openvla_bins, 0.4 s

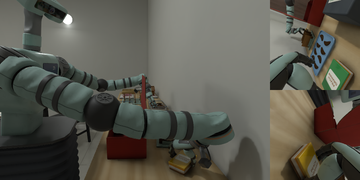R 163 238 564, 22 85 48, -77 -15 62, 52, tips 13 7 104, 18 71 105, 3 72 105. L 122 99 1099, 44 89 11, -7 -9 99, 81, tips 13 10 103, 18 -89 104, 3 -89 105. Base. Camera 347, -1 -99 -15

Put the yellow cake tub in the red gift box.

117 87 107 129 143 130 118 128 128 128 128 128 128 128 128 128 128 128 128 128 128 128 255 128 128 128 128 128 128 128 128 128 128 128 128
